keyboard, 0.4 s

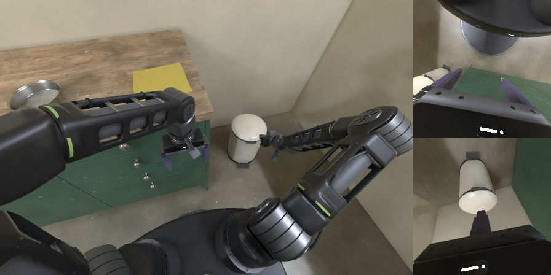R 306 794 566, -11 73 68, -99 0 -16, 0. L -66 538 276, 1 100 -2, -97 0 -25, 110. Camera 1333, 0 82 58, 100 0 0

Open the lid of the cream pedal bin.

R> f36 L> f36
